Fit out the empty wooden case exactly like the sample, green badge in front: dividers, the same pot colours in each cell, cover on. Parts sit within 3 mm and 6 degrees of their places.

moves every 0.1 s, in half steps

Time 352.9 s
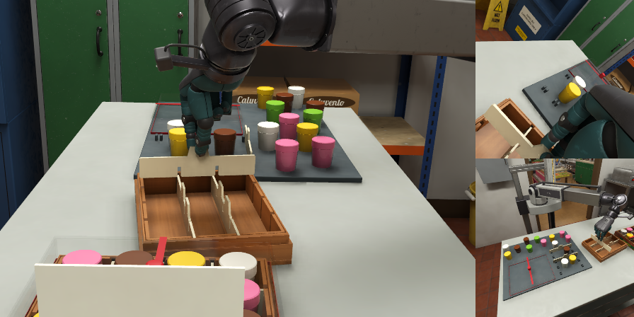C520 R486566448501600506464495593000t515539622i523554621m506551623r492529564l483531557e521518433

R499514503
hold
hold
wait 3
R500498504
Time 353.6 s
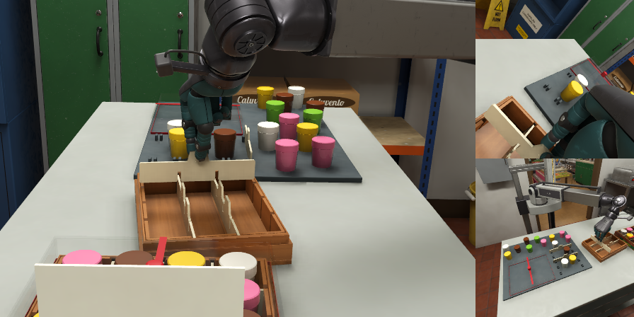C520 R486567448501600506464495593000t515539622i523554621m506551623r492529564l483531557e521520434

hold
hold
R499500503
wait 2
R497500503499500492500
R497498503498500486500
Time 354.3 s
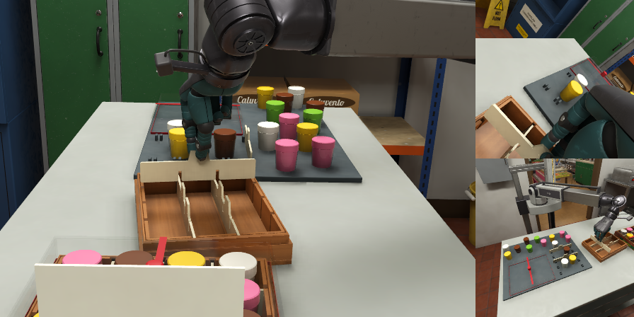C520 R486567448503600505464496593000t515539622i523554621m506551623r492529564l483531557e520520434

R497498503
hold
hold
R499500503499500498500
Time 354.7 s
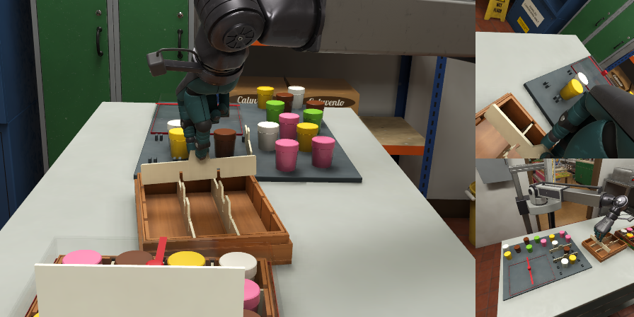C520 R486567448507600505464498593000t515539622i523554621m506551623r492529564l483531557e518519434

R499500503500500496500
R499504503
R498508501
R498510501
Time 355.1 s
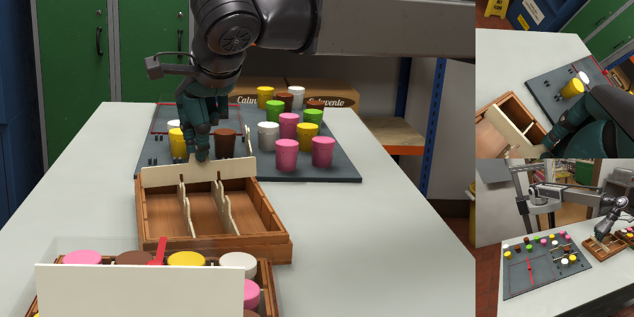C520 R486568448509599505464499593000t515539622i523554621m506551623r492529564l483531557e517520434

R499510503
R498510501
R496510502
R498512501
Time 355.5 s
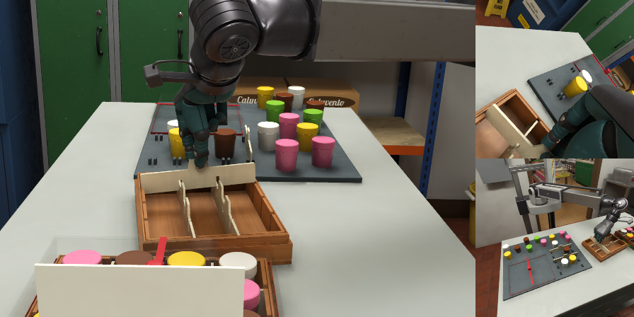C520 R485570448509599505464498593000t515539622i523554621m506551623r492529564l483531557e516522434

R499512503
R501510502499500503500
R501510502498500505500
R503510503498500505500
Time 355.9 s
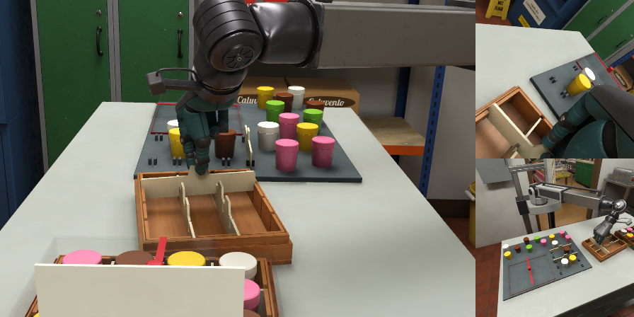C520 R486573448506600504464498593000t515539621i523554621m506551623r492529564l483531557e517524434

R503510503500500504500
R501510502499500503500
R501510502499500503500
R501512502
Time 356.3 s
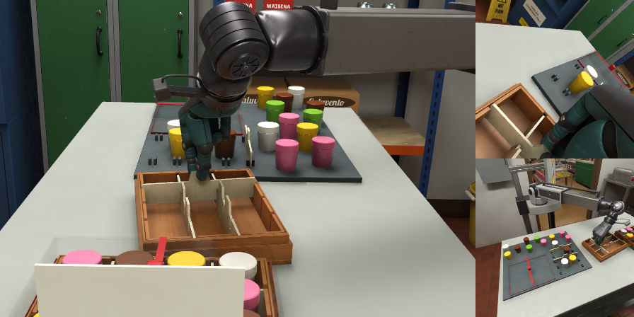C520 R486575448504600504464498593000t515539621i523554621m506551623r492529564l483531557e519526435

R501512502
R499512503
R499508503
hold
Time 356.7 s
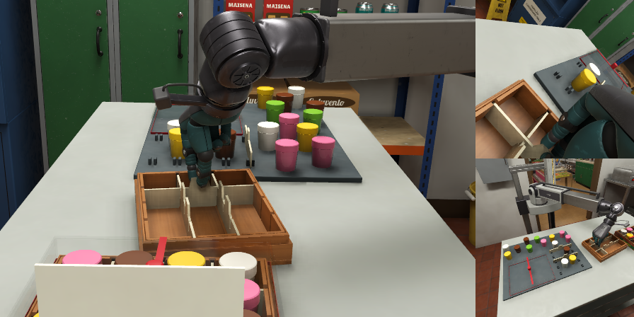C520 R486577448504600504464498593000t515539621i523554621m506551623r492529564l483531557e519528435

hold
R499498503t499507497i500499500m500496498
Rt500502499m500499499r500500499l501500500
R498498501t500499500i500501500m500501500r500501500l500501500
R500498500r499500500l500500501
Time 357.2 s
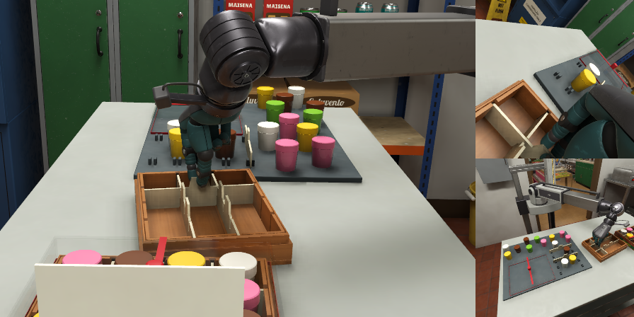C520 R486577448504600504464498593001t515537622i523555621m506552623r492529564l483531557e519528435

Rt500499500i500501500m500501500r499500500l500500501
Ri500501500m500501500r500499500
Rt500497500i500503501m500503500r500500499l501500500
Rt500495500i500506501m500508500r500500503l500500504
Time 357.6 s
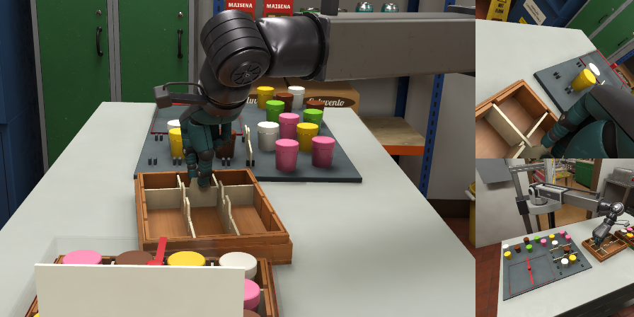C520 R486577448504600504464498593006t515535622i523557622m506555623r492529565l483531557e520528435

Rt500496500m500508500r500500505
Rt500499500r499502509l500501509
R499494503i501501500l500501505
R499472503r500501504l500500506
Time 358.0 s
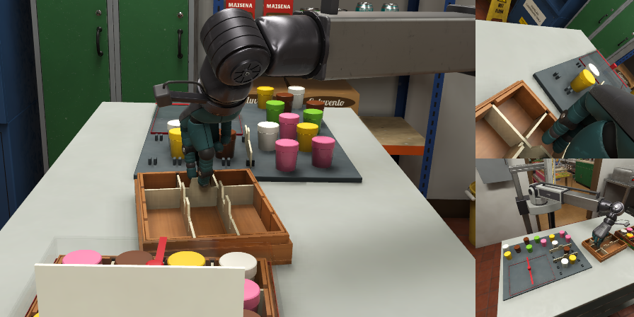C520 R486576448504600504464498593013t515533622i523561623m506562623r491530574l482531565e520527435

R501452506500498500500t500499500i500502500m500502500r500501503l500500505
R507446525498492501500r500501503
R512450547498484501500i500501500
R520464565498470501500l500501502
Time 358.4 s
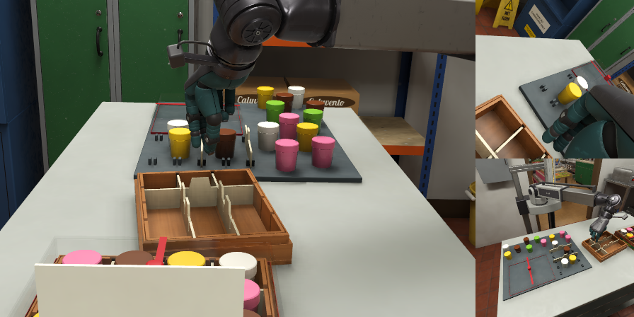C520 R488565455503600503455499589016t515532622i523563623m506563623r491531577l482531569e523518441

R522480575499458503500r500500501
R523492577499454503500
R520496570500454500500
R520498565498454501500
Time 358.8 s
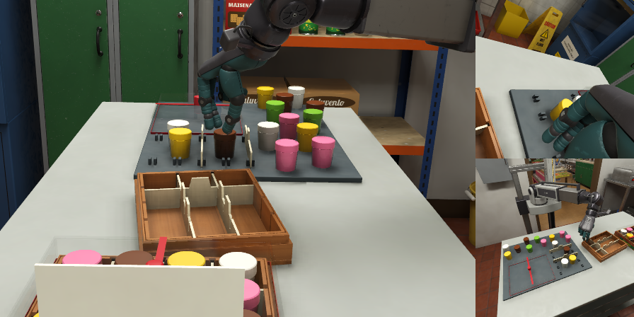C520 R493563470502600503427499569016t515532622i524563623m506563623r491531578l482532570e536516460

R519500564498454501500
R517500564498452501500
R517500563498452501500
R517500564498454501500
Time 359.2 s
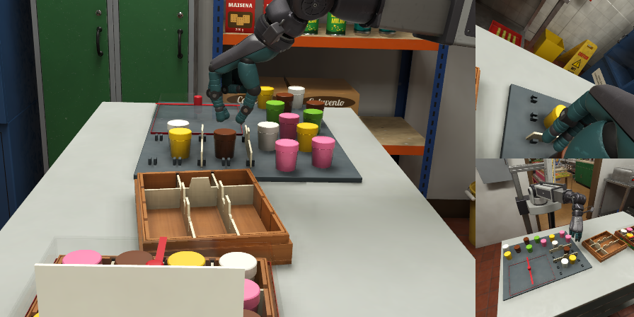C520 R497563484500600502408499539016t515532622i524563623m506563623r491531578l482532570e547516480

R518502566498454501500
R521506572498452501500
R521510574497454499500
R521516574497460499500
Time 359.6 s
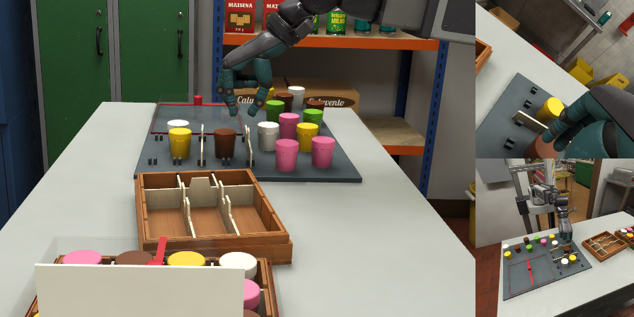C520 R502565499500600501400500505016t515532622i524563623m506563623r491531578l482532570e554517501

R518520566497470499500
R512526547500484500500
R507526525500494500500
R502516510
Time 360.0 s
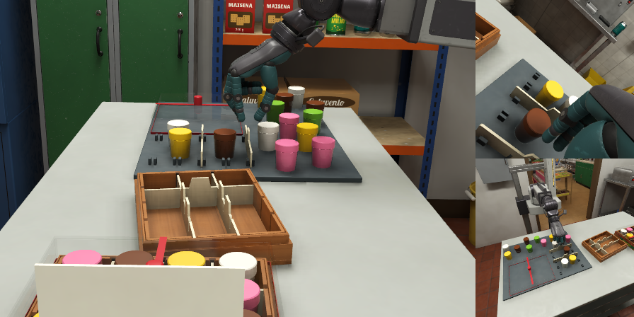C520 R504570507500600500400500494016t515532622i524563623m506563623r491531578l482532570e557522513

hold
R498500501
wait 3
R498502501
hold
hold
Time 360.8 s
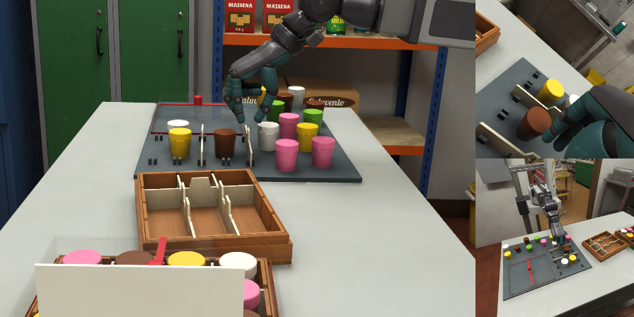C520 R504570507500600500400500494016t515532622i524563623m506563623r491531578l482532570e557522513

R498502501
R498510501
R498520501t500501500m500498500
R498528501t500504500i500497499m500495500
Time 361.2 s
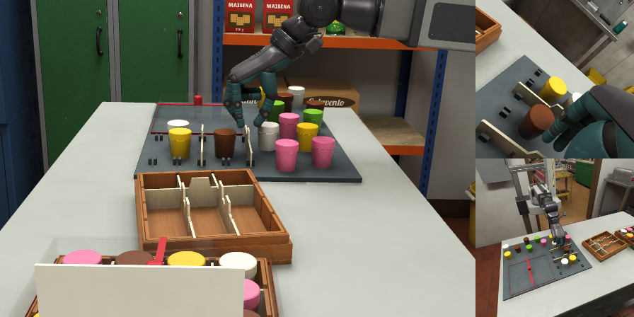C520 R504573507500600500400500494015t515533622i524563623m506562623r491531578l482532570e557524513

R498530501
R498524501t500504500i500498500m500495500
R498514501t500504500
R498508501
